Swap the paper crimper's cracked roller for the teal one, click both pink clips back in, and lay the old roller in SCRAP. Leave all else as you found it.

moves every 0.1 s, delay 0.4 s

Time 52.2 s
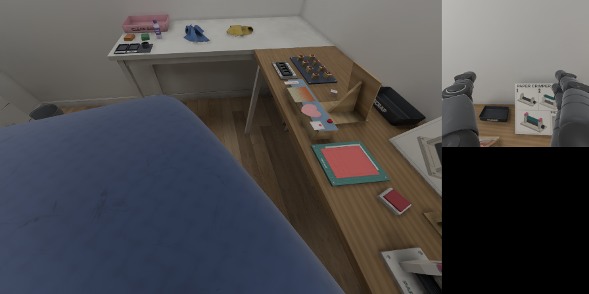C556 R625496325599506516515510402152t500408677i515590678m485590678e541419233 E570556

B487569453
B487568453
B487566455
B487563458
B488557461
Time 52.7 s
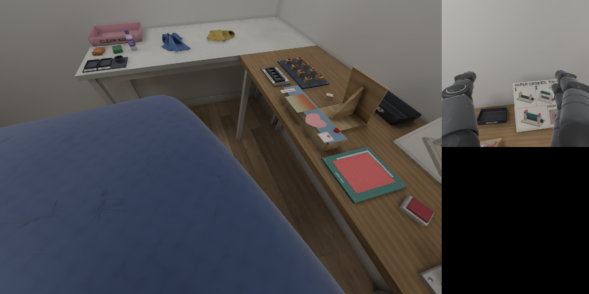C556 R625496325599506516515510402152t500408677i515590678m485590678e541419233 E570556

B489551465
B491544470
B493536475
B494526482
B496516489
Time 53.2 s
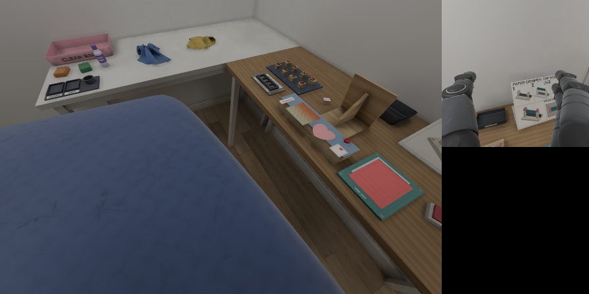C556 R626496325599506516515510402152t500408677i515590678m485590678e542419232 E570556

B499507495
hold
hold
hold
hold
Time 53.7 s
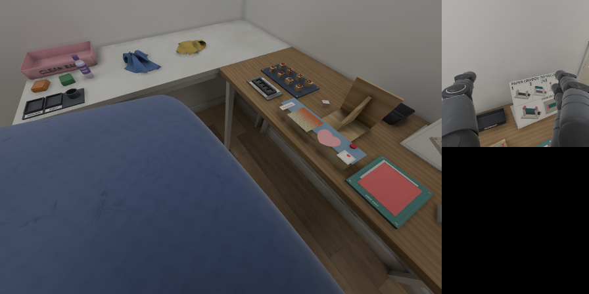C556 R626496324599506515515510402152t500408677i515590678m485590678e542419232 E570556

E494498
E475493
E447484
E415475
E385466
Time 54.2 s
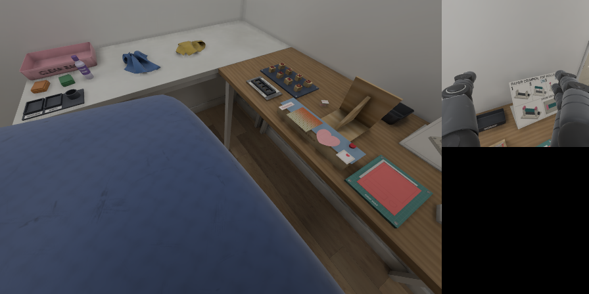C556 R625496325599506516515510402152t500408677i515590678m485590678e541419233 E570556

E361460
E346455
E339453
E342454
E355458
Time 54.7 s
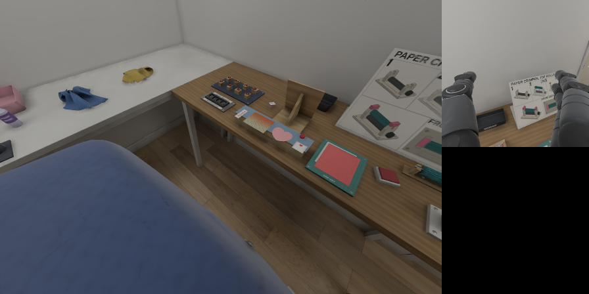C550 R584498362586507551550510414152t500408677i515590678m485590678e539421246 E548550

E375464
E403472
E437481
R500499499
hold
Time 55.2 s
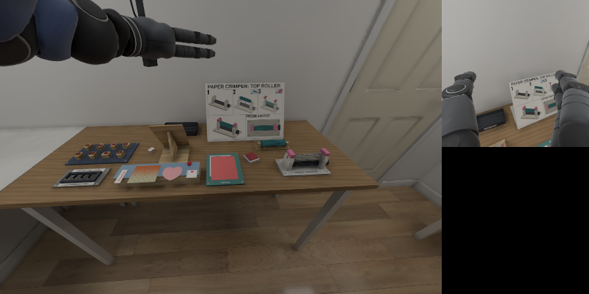C535 R454503375515507599598510485152t500408677i515590678m485590678e516425267 E497535

hold
hold
hold
hold
Rt500501500i500499500m500499500
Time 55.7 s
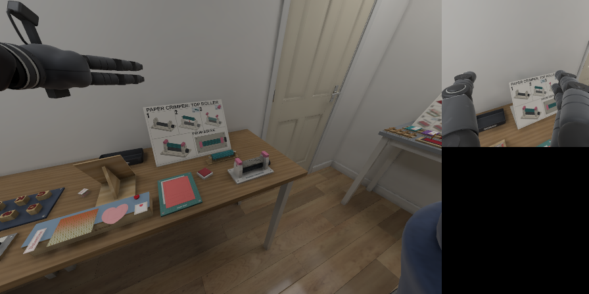C531 R424504361493506600599510506152t500408677i515590678m485590678e508427269 E485531

R502501499499501501500t500509500i500491500m500491500e500499496
R505504500497502502500t500512500i500488500m500488500e502498492
R511507501494503504500t500511499i500489499m500489499e506497494
R516512502491505505500t500508499i500490499m500490499e511497505
R521516504489507507500t500507500i500489500m500489500
R525519506487508508500t500506500i500488500m500488500
R527520506486508509500t500506500i500488500m500488500
R527520505485508509500t500507500i500488500m500488500e525495516
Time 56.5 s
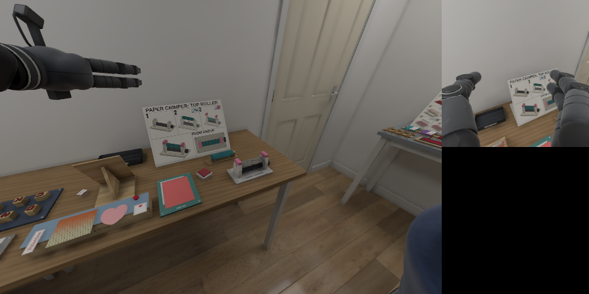C531 R427507361496512599599515502133t500421677i515577678m485577678e511426267 E485531

R527520505485509509500t500508500i500488500m500488500e524494505
R526519504486509509500t500509500i500488500m500488500e527496514
R526520505485508509500t500509500i500488500m500488500e531500529
R526521507485508509500t500509500i500488500m500488500
R527521507485508509500t500509500i500495500m500495500
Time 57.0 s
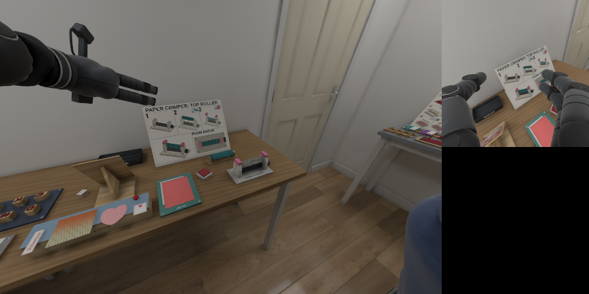C531 R441519364506536593595528483104t500432677i515559678m485559678e522423275 E485531

R527521506485509509500t500509500i500495500m500495500
R526520506485509509500t500511500i500497500m500497500
R525520506486508509500t500506500i500499500m500499500
R526520506486508509500t500506499i500494499m500494499e544516544
R527521506486508509500t500503500i500499500m500499500
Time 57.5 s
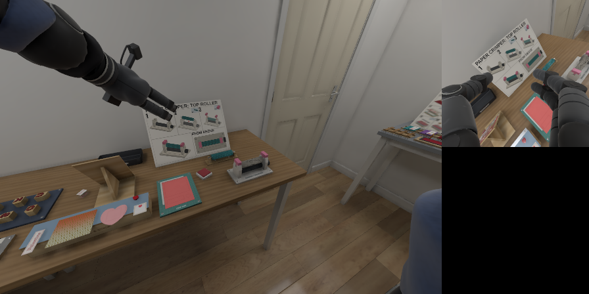C531 R454530368510558581586536464077t500444677i515544678m485544678e537424289 E485531

R527521506485508509500t500506500i500496500m500496500
R527521506485509509500t500514498i500491499m500491499
R527521506486509509500t500502500i500501500m500501500
R526521506486508509500e548525530
R527521507485508509500e549527527
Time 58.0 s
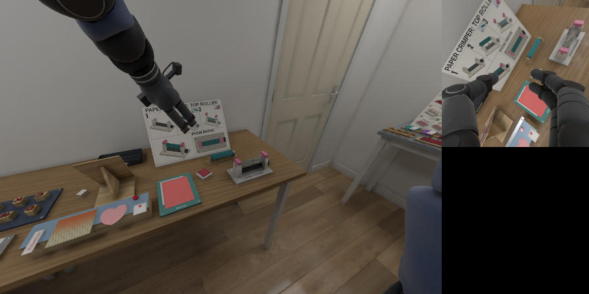C531 R468542371509578561572537442061t500455676i515539678m485539678e559430310 E485531

R527521507485508509500
R527521507486508509500
R528521507486508509500
R527522506486508509500
R527521506486508509500e549538516
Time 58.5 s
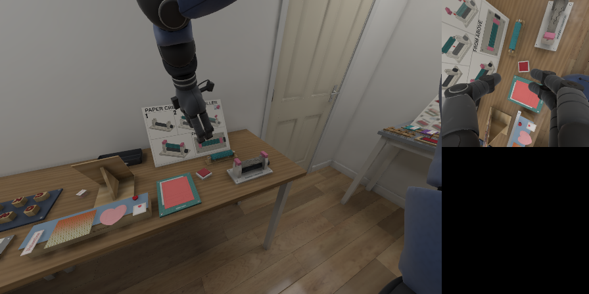C531 R484556375501594535554529421058t500459676i515540678m485540678e589446329 E485531

R527521506486508509500e548539512
R528522507486509509500e548542510
R528523507486509509500e547544508
R528523507486508509500e545544506
R527521506486508509500e543544503
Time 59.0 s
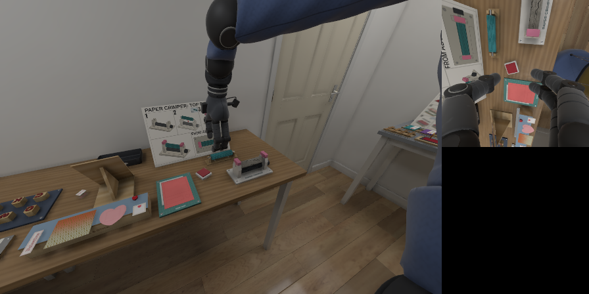C531 R499568378488599510537514408059t500459676i515540678m485540678e615465338 E485531

R526521506486508509500
R524519505488507508500e536546502
R519516504490506506500e531545503
R513511502493504504500e520533502
R507506501496502503500
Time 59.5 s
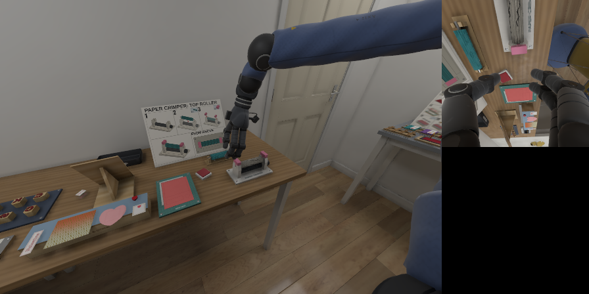C531 R513580382471595488521494402059t500459676i515540678m485540678e638488340 E485531

R502501500
hold
hold
hold
hold
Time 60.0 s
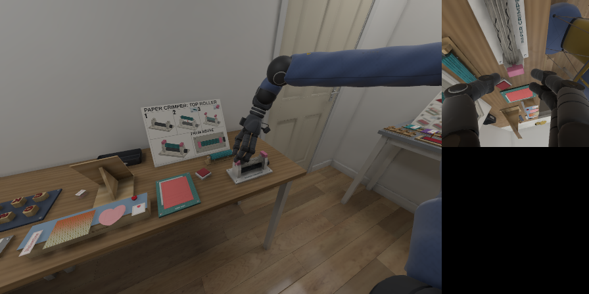C531 R521587383461589478515482403059t500459676i515540678m485540678e647501340 E485531

hold
hold
R499497498
R499497497
hold
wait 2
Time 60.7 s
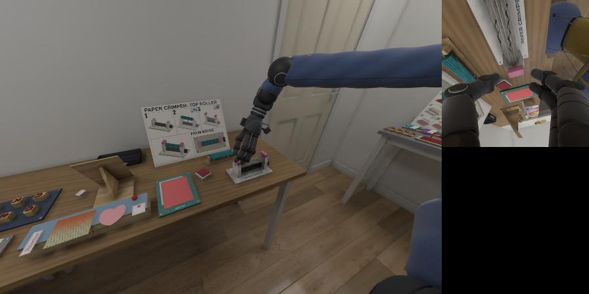C531 R521587383461589478515482403059t500459676i515540678m485540678e647501340 E485531

R495504497t500506500i500494500m500494500
R492509495500499500500t500512500i500488500m500488500
R493513496t500512500
R496513497500499500500t500512500i500488500m500488500
R499508498t500512500i500489500m500489500
Rt500512500i500489500m500489500
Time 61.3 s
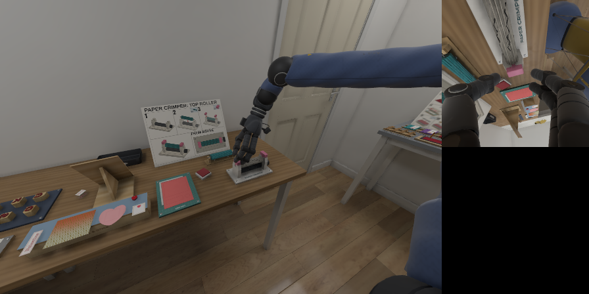C531 R520588383461589478515482403053t500462676i515537678m485537678e647502341 E485531

Rt500504499i500496499m500499500
Rt500513494i500488495m500495497
Rt500522489i500481492m500489494
Rt500525489i500479492m500486494
Rt500525490i500476492m500488496
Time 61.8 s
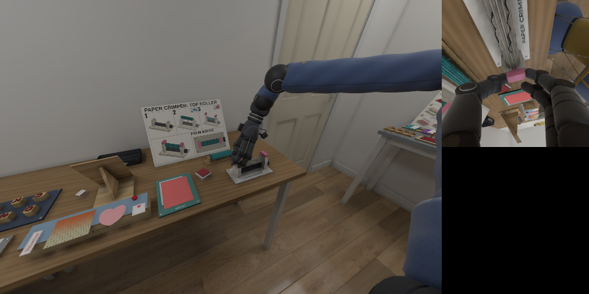C531 R519592382461589477516483403026t500474678i515527679m485520678e646503342 E485531

Rt500524490m500494498
hold
Rt500522491i500474491
Rm500500501
R500499497
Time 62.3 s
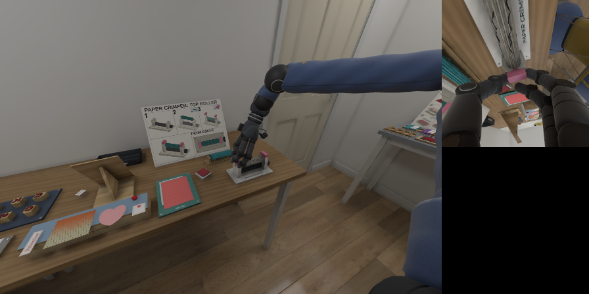C531 R519592382461589477516483403016t500478676i515528678m485506672e647503342 E485531

R500496497
R500493497
R499488497
R497485496e498492498
R491489494
R483498493499500499500t500515494i500476492m500504501
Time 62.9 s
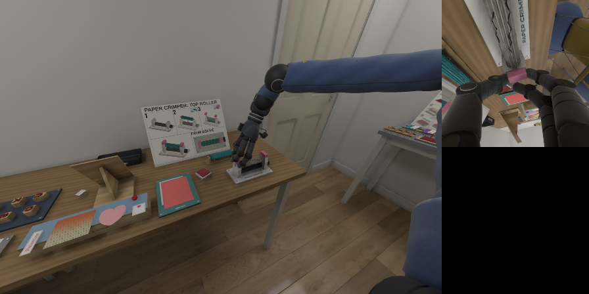C531 R519592382461589477516483403016t500478676i515528679m485505672e647503342 E485531

R474511490t500509497i500480494m500508503
R468519488499501499500t500505498i500482494m500510503
R468528487499501500500t500507497m500506502e481508520
R472532489499501500500t500511496i500480494m500501500e482510519
R483531492499500500500t500516494i500480493m500496498e488514516
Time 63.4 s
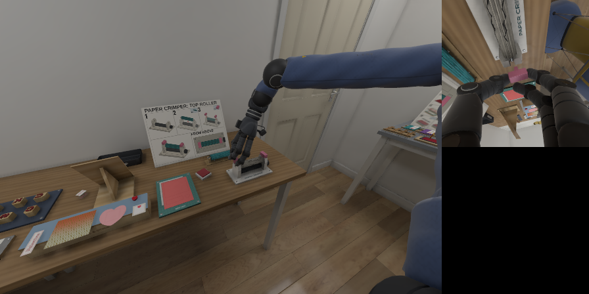C531 R514589380462589476516481403016t500479675i515529679m485507673e642501345 E485531

R492527495499500500500t500518493i500478493m500494498e495514511
R498519498t500520492i500476492m500494498e501512506
R500512498t500514494i500480493m500499500e502509503
R500505499t500508497i500483495m500506502e503505501
R499501499t500507498i500484495
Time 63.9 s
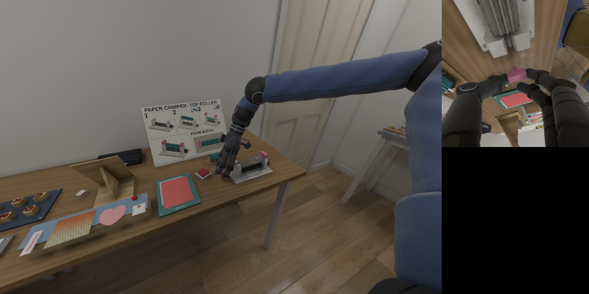C531 R501603375463589475516479403020t500477676i515528678m485513674e633503354 E485531

R499500499t500508498i500482495m500504502
Rt500511496i500480494m500499500
Rt500514495i500478493m500496499
Rt500516494i500476492m500494498
Rt500513495i500481494m500496498
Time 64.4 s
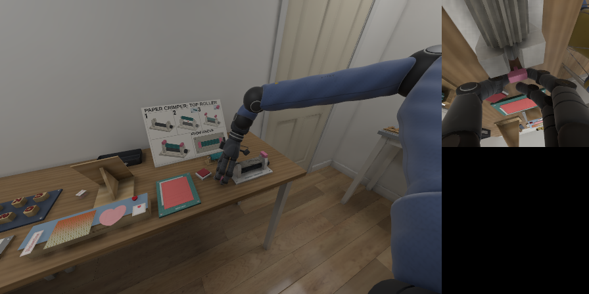C531 R500609375463589474515479403021t500478676i515529679m485514675e633506355 E485531

R499501499t500504498i500493498m500501500
Rt500499500i500501500m500505501
R500501499t500497500i500501500m500506502
Rt500495501i500502500m500506502
R500496499t500494501i500503500m500506501
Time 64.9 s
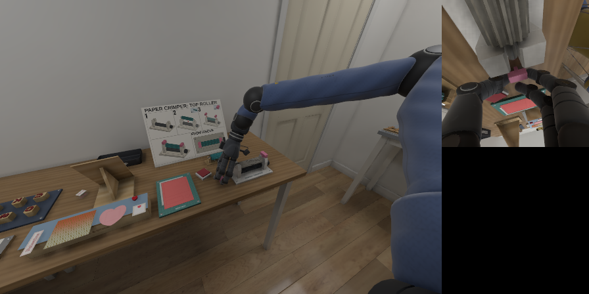C531 R500609375463589474515479403018t500478676i515529679m485509674e633506355 E485531

R500489499t500483502i500510499m500518502
R503478501t500480501i500512499m500522502
R508469503t500486500i500507499m500519502
R521466508501500501500t500494500i500501500e519490480
R534468513m500505501
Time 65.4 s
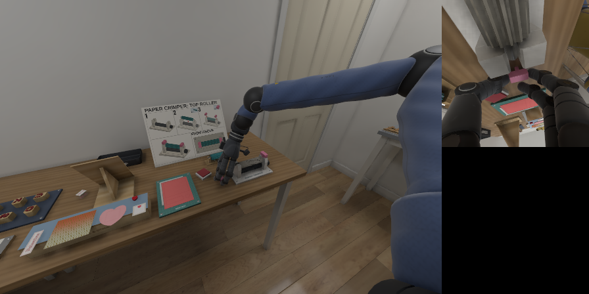C531 R501609375462589475515479403029t500474676i515534679m485518676e633506355 E485531

R544473517
R546479519500500500500i500499500e525501478
R547482520m500501500e523500478
R548484520501500500500e520501480
R549486520e518502482
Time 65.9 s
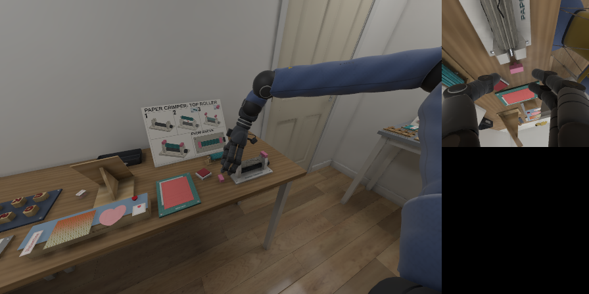C531 R512593380461589476515480403060t500457676i515541678m485539678e644502345 E485531

R548489519e515502485
R542494517e511502489
R534498514501500499500e507502492
R521503509
R510506503
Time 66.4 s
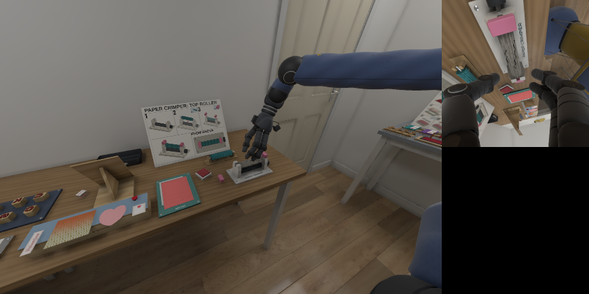C531 R535586390460588477515481403061t500457676i515541678m485540678e653503335 E485531

R503505500
hold
R499499499
hold
hold
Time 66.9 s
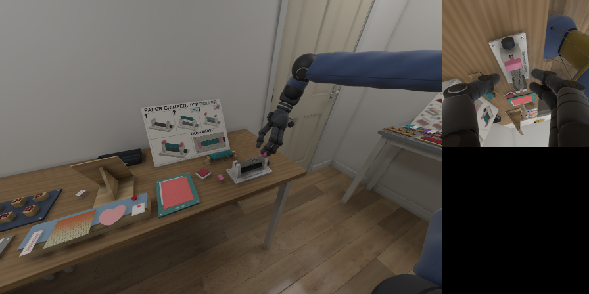C531 R551586396460589477515482403061t500457676i515541678m485541678e658505330 E485531

R500505499t500508500i500491500m500491500
R500511500500499500500t500512500i500488500m500488500
R500513500t500512500i500488500m500487500
R500512500t500512500i500488500m500487500
R500507499t500512500i500488500m500487500
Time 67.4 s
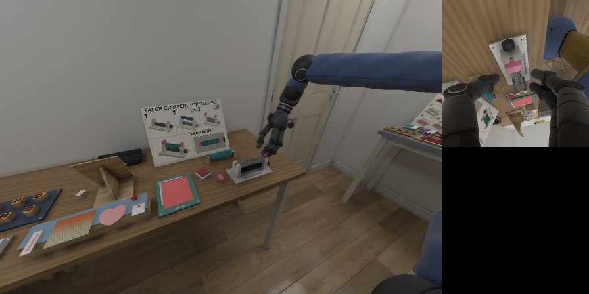C531 R551587396460589477515482403060t500458676i515541678m485540678e658505331 E485531

Rt500512500i500500499m500488500
Rt500504498i500495498m500498498
Rt500513494i500486495m500494496
Rt500521490i500478493m500489494
Rt500523490i500477492m500487494
